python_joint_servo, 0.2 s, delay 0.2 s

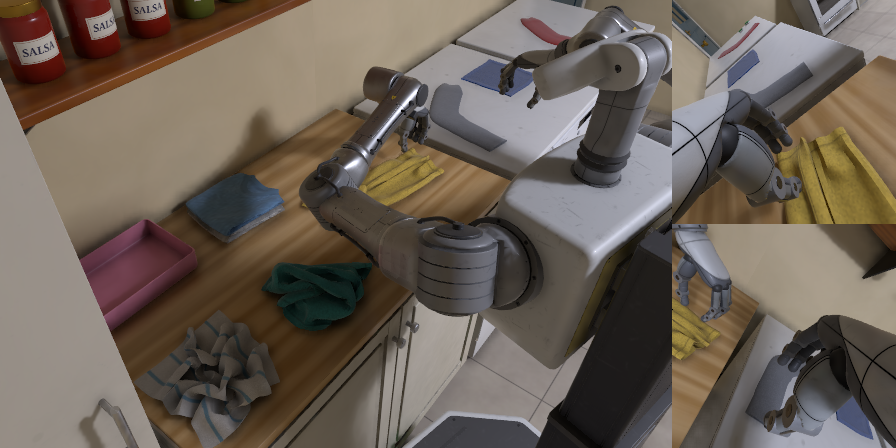R joints -12 79 31 118 -102 67 -165, 481 -452 204, 17 1 -99, 98 9 17, 59, tips 12 13 134, 25 88 135, 6 89 136, -12 89 131. L joints 71 5 -53 77 68 -67 -8, 622 -238 83, 0 -2 -100, -13 99 -2, 39, tips 14 -24 134, 25 -79 135, 6 -79 135, -11 -80 131. Torso joints 707. Base. Camera -223 695 915, 58 -47 -67, -63 -78 0
right.servo_j([-0.207, 1.383, 0.545, 2.064, -1.787, 1.162, -2.872])
right.gripper.move(0.059)
right.move_thumb(0.012, 0.013, 0.134)
right.move_index(0.025, 0.088, 0.135)
right.move_middle(0.006, 0.089, 0.136)
right.move_ring(-0.012, 0.089, 0.131)
left.servo_j([1.236, 0.093, -0.931, 1.341, 1.182, -1.177, -0.139])
left.gripper.move(0.039)
left.move_thumb(0.014, -0.024, 0.134)
left.move_index(0.025, -0.079, 0.135)
left.move_middle(0.006, -0.079, 0.135)
left.move_ring(-0.011, -0.080, 0.131)
torso.move(0.707)
base.move(0.000, 0.000, 0.000)

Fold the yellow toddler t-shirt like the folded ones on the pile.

right.move_thumb(0.013, 0.013, 0.134)
right.move_index(0.025, 0.089, 0.136)
right.move_middle(0.006, 0.090, 0.135)
left.servo_j([1.234, 0.038, -0.945, 1.261, 1.207, -1.140, -0.227])
left.gripper.move(0.038)
left.move_thumb(0.014, -0.022, 0.134)
left.move_index(0.025, -0.077, 0.135)
left.move_middle(0.007, -0.079, 0.135)
left.move_ring(-0.011, -0.079, 0.131)
